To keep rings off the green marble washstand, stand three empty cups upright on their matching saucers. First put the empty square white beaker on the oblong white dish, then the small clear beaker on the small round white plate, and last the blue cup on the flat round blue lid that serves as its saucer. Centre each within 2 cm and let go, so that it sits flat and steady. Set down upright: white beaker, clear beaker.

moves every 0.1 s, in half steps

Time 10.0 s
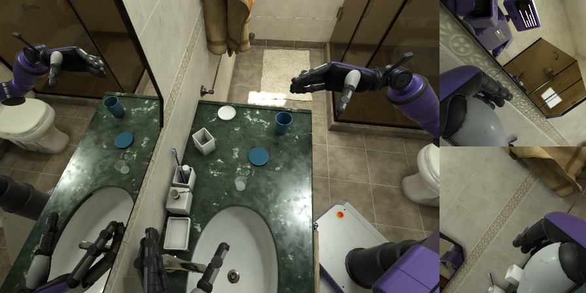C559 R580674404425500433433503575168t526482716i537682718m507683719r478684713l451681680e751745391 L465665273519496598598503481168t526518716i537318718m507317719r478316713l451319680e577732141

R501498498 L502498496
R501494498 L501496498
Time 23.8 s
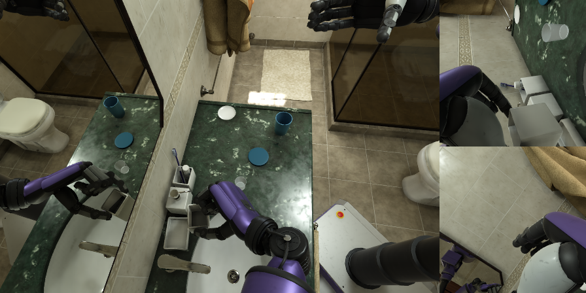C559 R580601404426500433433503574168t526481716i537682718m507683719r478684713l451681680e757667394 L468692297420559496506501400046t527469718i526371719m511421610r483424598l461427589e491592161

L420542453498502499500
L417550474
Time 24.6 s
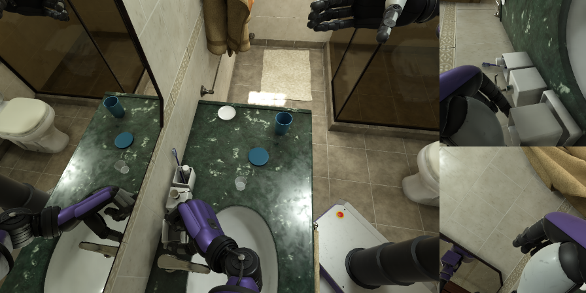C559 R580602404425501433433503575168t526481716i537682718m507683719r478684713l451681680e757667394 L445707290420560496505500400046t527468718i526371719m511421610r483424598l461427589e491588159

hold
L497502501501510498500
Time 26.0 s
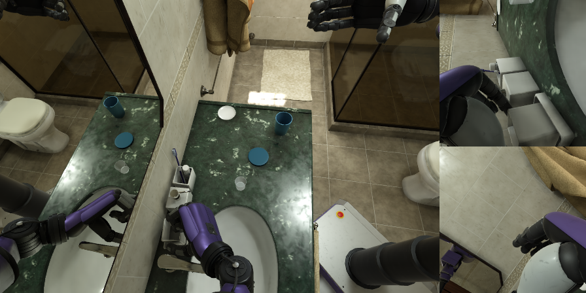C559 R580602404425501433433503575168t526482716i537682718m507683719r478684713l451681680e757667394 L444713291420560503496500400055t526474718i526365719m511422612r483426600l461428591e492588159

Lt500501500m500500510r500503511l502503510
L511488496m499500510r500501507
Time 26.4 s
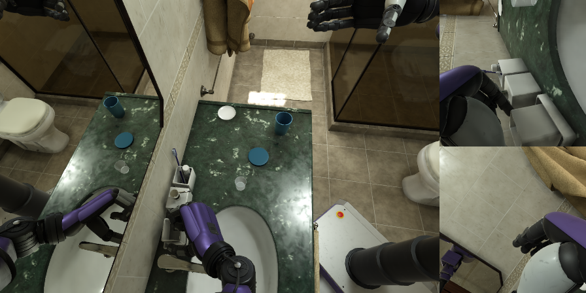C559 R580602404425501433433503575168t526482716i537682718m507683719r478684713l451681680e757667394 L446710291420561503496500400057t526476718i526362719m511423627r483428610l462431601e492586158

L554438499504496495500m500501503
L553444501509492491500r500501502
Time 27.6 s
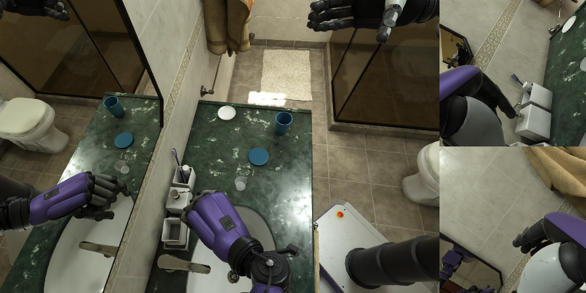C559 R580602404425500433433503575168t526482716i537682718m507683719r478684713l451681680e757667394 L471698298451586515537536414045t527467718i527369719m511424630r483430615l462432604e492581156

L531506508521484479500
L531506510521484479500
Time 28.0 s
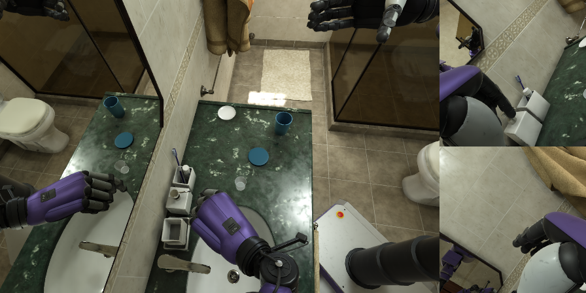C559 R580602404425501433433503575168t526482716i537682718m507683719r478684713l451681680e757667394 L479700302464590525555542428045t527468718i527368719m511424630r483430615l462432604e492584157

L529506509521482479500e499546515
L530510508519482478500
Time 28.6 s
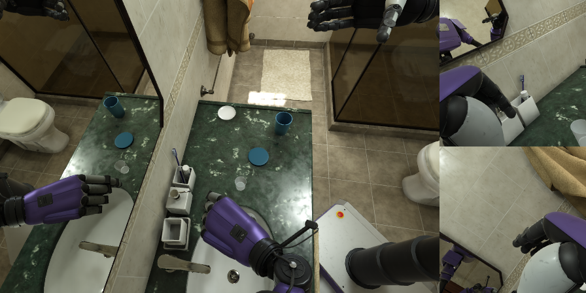C559 R580602404426501433433503574168t526481716i537682718m507683719r478684713l451681680e757667394 L489702307480588544578541453045t526468718i527368719m511424630r483430616l462432605e493593158

L533510509522482477500
L533510509521482479500
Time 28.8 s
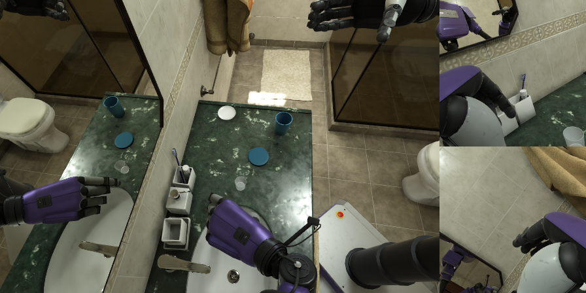C559 R580602404425501433433503575168t526482716i537682718m507683719r478684713l451681680e757667394 L492703308484586548583538460045t526468718i527368719m511424630r483430616l462432605e494596158

L532510511521484479500
L532512511522484477500
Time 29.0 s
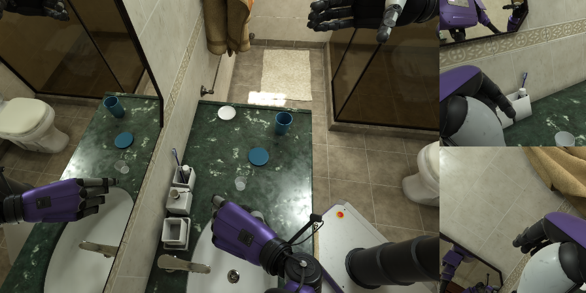C559 R580602404425501433433503574168t526482716i537682718m507683719r478684713l451681680e757667394 L496704310487583555589534469045t526468718i527368719m511424630r483430616l462432605e495601159

L530514512524482478500
L529516514524482478500
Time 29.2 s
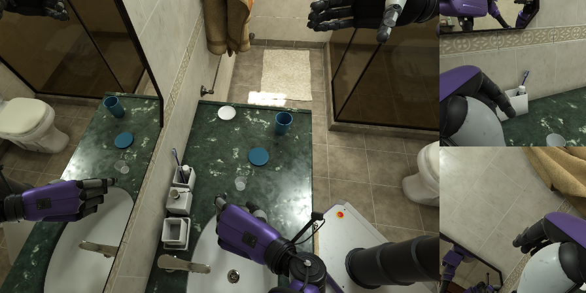C559 R580602404425501433433503574168t526482716i537682718m507683719r478684713l451681680e757667394 L500705313491577563594527480045t526468718i527368719m511424630r483430616l462432605e497606159

L528518516524482478500
L523520517522482477500
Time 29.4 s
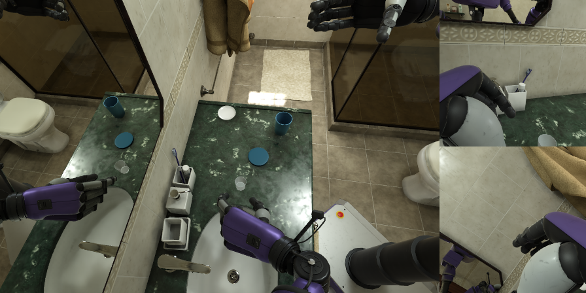C559 R580602404425501433433503574168t526482716i537682718m507683719r478684713l451681680e757667394 L503707315493572570597520489045t526468718i527368719m511424630r483430616l462432605e499612159

L517524519522484477500
L512526521522484477500e518562527
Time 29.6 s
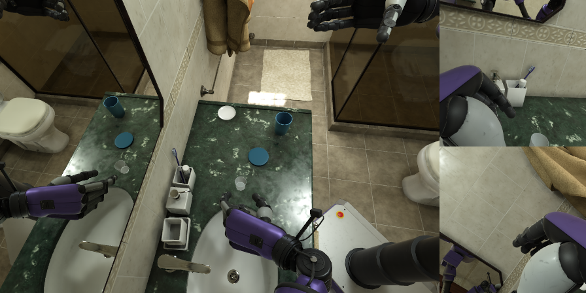C559 R580602404425501433433503575168t526482716i537682718m507683719r478684713l451681680e757667394 L505709318495566575599512497045t526468718i527368719m511424630r483430616l462432605e501618160

L505526522521482479500e524566525
L501520516517486484500e525558517
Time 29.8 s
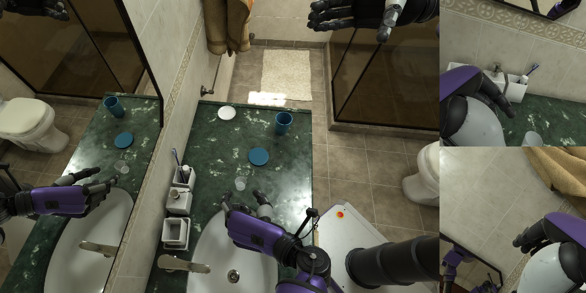C559 R580602404425501433433503575168t526481716i537682718m507683719r478684713l451681680e757667394 L506711321495561579600505502045t526468718i527368719m511424630r483430616l462432605e504624162

L500510504
hold
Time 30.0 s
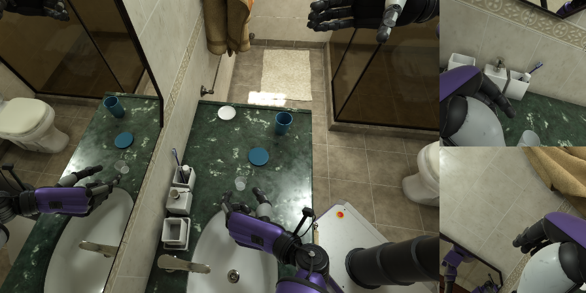C559 R580602404425501433433503574168t526482716i537682718m507683719r478684713l451681680e757667394 L506713322495556583600499507045t526468718i527368719m511424630r483430616l462432605e506627161

hold
hold
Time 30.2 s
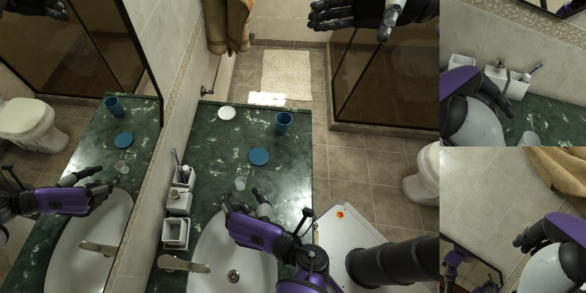C559 R580602404425501433433503575168t526482716i537682718m507683719r478684713l451681680e757667394 L505713322495557582600500507045t526468718i527368719m511424630r483430616l462432605e506626161

L502520523e524552518
L500540547t500492500i500503500e551590524
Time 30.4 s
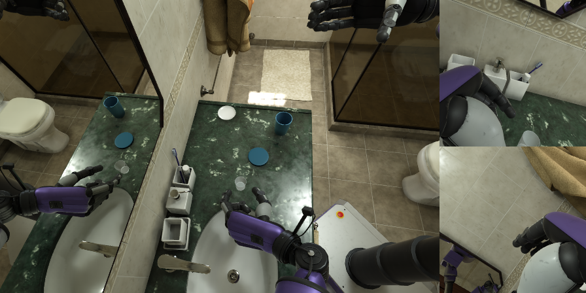C559 R580601404425500433433503575168t526482716i537682718m507683719r478684713l451681680e757667394 L505714324495557582600500506045t526468718i527368719m511424630r483430616l462432605e507629162

L500548551497500501500t500491500i500504500e565606527
L498538541t500492500i500504500e566594525
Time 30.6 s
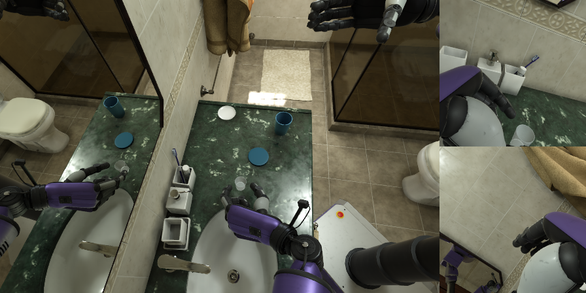C559 R580602404425501433433503575168t526482716i537682718m507683719r478684713l451681680e757667394 L505720331496557582600500506038t527461718i527370719m511424630r483430616l462432605e514639163

L500524524t500494500i500504500e551570522
L501512512t500495500i500504500e535548519
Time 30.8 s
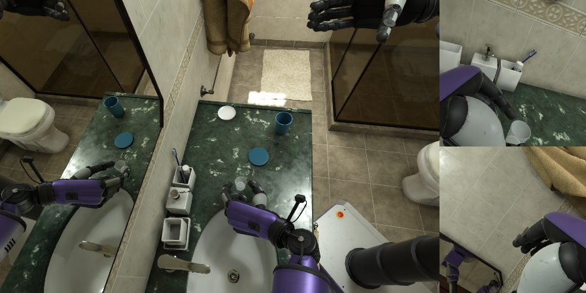C559 R580602404426500433433503574168t526482716i537682718m507683719r478684713l451681680e757667394 L505722334496558581600500505034t527458718i527372719m511424630r483430616l462432605e519645163

L500508504t499494500i499504500e526538519
L499506506t500494500i499504500e524536518
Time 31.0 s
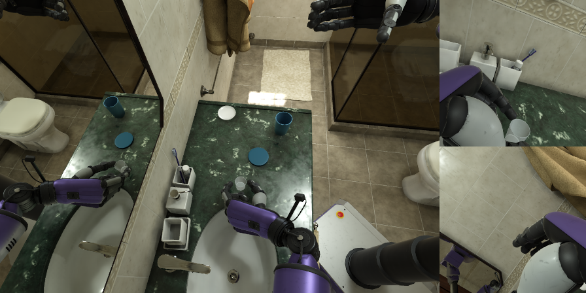C559 R580602404425501433433503575168t526481716i537682718m507683719r478684713l451681680e757667394 L505724335495558581600500506029t526454718i527375719m511424630r483430616l462432605e522648163

L501504503t500495500i499504500
Lt500495500i500505500
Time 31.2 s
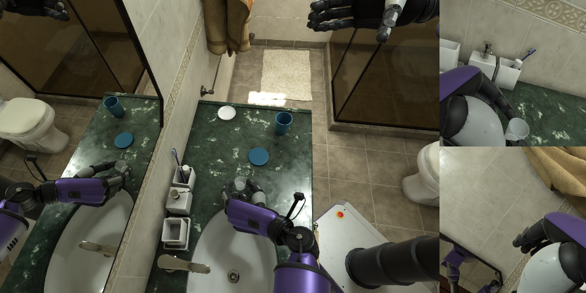C559 R580602404425500433433503575168t526482716i537682718m507683719r478684713l451681680e757667394 L505725336495558581600500506024t526450718i526376719m511424630r483430616l462432605e524650163

Lt500496500i500505500
Lt500496500i500505500
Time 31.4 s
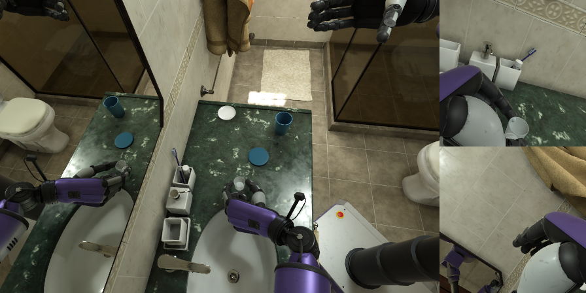C559 R580602404425500433433503575168t526482716i537682718m507683719r478684713l451681680e757667394 L505724336495558581600500506020t526447718i527379720m511424630r483430616l462432605e524650163

Lt500496500i500505500
Lt500499499i500503499
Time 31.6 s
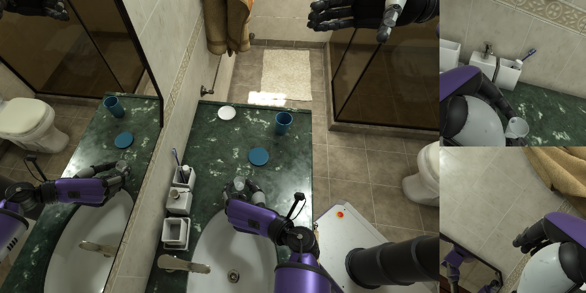C559 R580602404425500433433503575168t526482716i537682718m507683719r478684713l451681680e757667394 L505724336495558581600500506019t526447718i527380720m511424630r483430616l462432605e524650163

Lt500495498i500506498m500500497r500500497l501499497
L501490498t501490497i501510498m500501494r500500495l501499495
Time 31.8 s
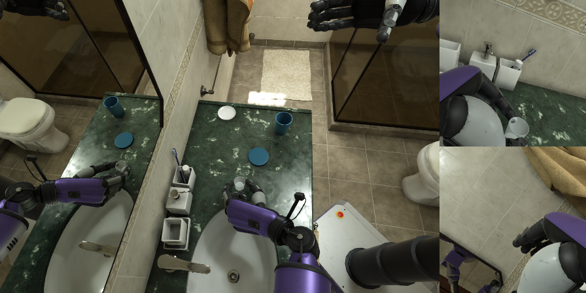C559 R580602404425500433433503575168t526482716i537682718m507683719r478684713l451681680e757667394 L505724336495558581600500506018t526447718i527381719m511424630r483430615l462432604e524650163

L501470498t501489497r500500495
L499452511i501509498m500500494r500500495l501499496
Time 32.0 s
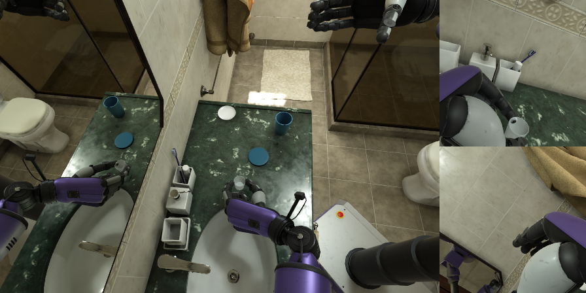C559 R580602404425500433433503575168t526482716i537682718m507683719r478684713l451681680e757668394 L505722336495558582600500506016t527446717i527382719m511425625r483430611l463431600e524649163

L496444540500506500500m500500494r500499495l501499496e470500543
L491450571500510500500i501510498m500500494r500499495l501499496e466508566
